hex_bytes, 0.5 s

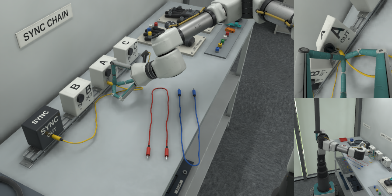R -142 679 893, -76 55 34, 51 83 -22, 2, tips 0 0 161, 8 8 164, -8 7 165. Base. Camera 714, 0 64 77, 100 0 0

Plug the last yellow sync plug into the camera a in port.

7F6862773800800800FFF800800800800800800800800800800800800
